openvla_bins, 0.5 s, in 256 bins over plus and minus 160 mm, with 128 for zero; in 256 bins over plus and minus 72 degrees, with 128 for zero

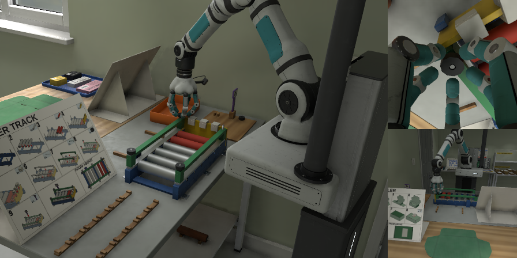R -48 -67 1631, -7 90 42, -39 36 -85, 36, tips 0 -26 147, 25 -8 146, 15 21 146, -15 22 146, -25 -8 146. Base. Camera 756, 7 -90 -42

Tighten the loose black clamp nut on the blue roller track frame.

128 130 129 134 61 97 59 128 128 128 128 128 128 128 128 128 128 128 128 128 128 128 128 128 128
